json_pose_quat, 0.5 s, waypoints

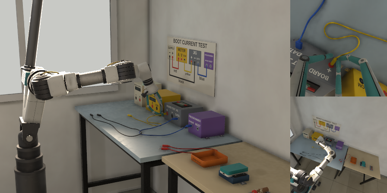R 769 -5 48, 37 2 -93, -6 100 0, 13, tips 0 -26 199, 5 3 199, -6 3 199. Base. Camera -212 -2165 695, 37 90 -22, 93 -38 0
{"arm": {"position": [0.769, -0.005, 0.048], "rotation": [0.188, -0.030, 0.982, 0.006], "gripper": 0.013, "thumb": [0.000, -0.026, 0.199], "index": [0.005, 0.003, 0.199], "middle": [-0.006, 0.003, 0.199]}, "base": [0.000, 0.000, 0.000]}

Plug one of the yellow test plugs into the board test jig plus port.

{"arm": {"position": [0.767, -0.004, 0.048], "rotation": [0.191, -0.027, 0.981, 0.008], "gripper": 0.000, "thumb": [0.000, -0.022, 0.199], "index": [0.001, 0.000, 0.199], "middle": [-0.002, 0.001, 0.199]}}
